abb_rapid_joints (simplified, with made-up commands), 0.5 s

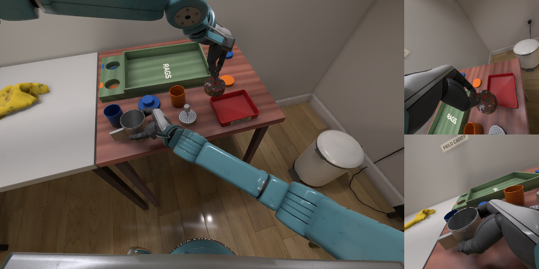R joints 39 -2 -62 80 0 -29 100, 495 213 43, 2 90 -44, 100 -2 0, 62, tips 16 8 124, 21 85 125, 4 86 125. L joints 116 13 -108 87 78 -51 53, 576 -28 195, -1 0 -100, -87 50 1, 4, tips 15 -34 124, 16 -60 125, 7 -45 63. Torso joints 251. Camera 161 1 512, 55 1 -84, 2 -100 0
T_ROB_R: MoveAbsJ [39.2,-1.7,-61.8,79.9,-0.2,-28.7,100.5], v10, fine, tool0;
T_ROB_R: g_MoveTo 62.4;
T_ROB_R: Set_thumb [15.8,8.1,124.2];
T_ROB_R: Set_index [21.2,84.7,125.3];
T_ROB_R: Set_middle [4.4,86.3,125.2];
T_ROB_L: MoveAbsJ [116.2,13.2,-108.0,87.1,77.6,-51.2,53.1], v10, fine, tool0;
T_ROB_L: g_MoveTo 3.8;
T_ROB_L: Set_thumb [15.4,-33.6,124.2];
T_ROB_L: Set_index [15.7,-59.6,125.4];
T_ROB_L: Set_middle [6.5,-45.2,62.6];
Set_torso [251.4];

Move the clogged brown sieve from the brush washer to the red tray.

T_ROB_R: MoveAbsJ [39.3,-1.7,-61.8,80.0,-0.1,-28.7,100.5], v10, fine, tool0;
T_ROB_R: g_MoveTo 47.4;
T_ROB_R: Set_thumb [18.2,43.1,117.2];
T_ROB_R: Set_index [20.1,62.8,122.3];
T_ROB_R: Set_middle [4.2,73.3,124.1];
T_ROB_L: MoveAbsJ [106.8,0.9,-109.4,71.3,73.1,-47.3,53.0], v200, fine, tool0;
T_ROB_L: g_MoveTo 0.0;
T_ROB_L: Set_thumb [19.4,-64.3,110.3];
T_ROB_L: Set_index [21.9,-29.0,109.7];
T_ROB_L: Set_middle [6.5,-45.2,62.4];
